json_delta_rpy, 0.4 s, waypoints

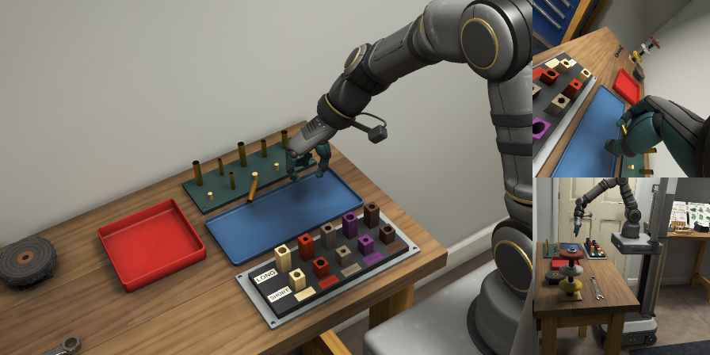R 468 84 926, 8 -3 -100, 31 95 -1, 15, tips 13 20 105, 13 58 105, 6 36 62. Base. Camera -251 511 1673, 67 -33 -67, -50 -86 -8

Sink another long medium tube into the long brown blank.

{"arm": {"position": {"x": 88.9, "y": 69.4, "z": -47.7}, "rotation": {"roll": -1.1, "pitch": -4.6, "yaw": -22.3}, "grip": 0.13, "thumb": {"thumb_x": 0.1, "thumb_y": 4.9, "thumb_z": -0.6}, "index": {"index_x": 0.0, "index_y": -3.6, "index_z": -0.6}, "middle": {"middle_x": -0.1, "middle_y": 0.0, "middle_z": -1.9}}, "base": {"forward": -0.2, "left": 0.0, "turn_left": 0.0}}
